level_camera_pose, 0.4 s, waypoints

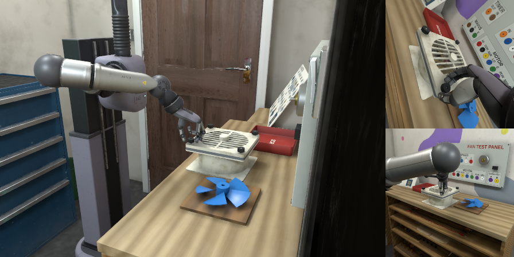R -5 353 916, 0 100 0, 100 0 9, 26, tips 13 20 104, 20 59 105, 5 59 105, -8 34 55. Base. Camera 463, 0 33 94, 100 0 0
R499588479500600500600500509026t500500500i500500500m500500500r500500500 B500500500

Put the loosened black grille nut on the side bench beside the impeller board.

R499588479500600500577500436026
